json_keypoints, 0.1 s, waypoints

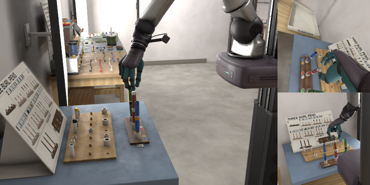R 495 50 189, 2 1 -100, 53 85 2, 29, tips 15 25 124, 24 69 125, 6 69 125, -10 40 66, -21 39 60. Base. Camera 542 1093 514, -6 -95 -32, -100 7 -1
{"arm": {"points": [492.3, 48.6, 309.0, 481.8, 28.9, 188.6, 507.6, 70.6, 189.5], "thumb": [14.9, 24.7, 123.8], "index": [24.1, 68.7, 125.0], "middle": [6.0, 68.9, 124.8], "ring": [-9.9, 39.6, 66.4], "little": [-21.2, 38.9, 59.5]}, "base": [0.0, 0.0, 0.000]}

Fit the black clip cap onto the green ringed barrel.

{"arm": {"points": [502.9, 48.4, 317.6, 492.4, 28.6, 197.2, 518.2, 70.4, 198.0], "thumb": [14.8, 24.4, 123.9], "index": [24.3, 69.0, 125.0], "middle": [5.8, 69.8, 124.9], "ring": [-10.0, 39.8, 66.4], "little": [-21.7, 39.8, 58.6]}, "base": [0.5, 0.0, 0.000]}
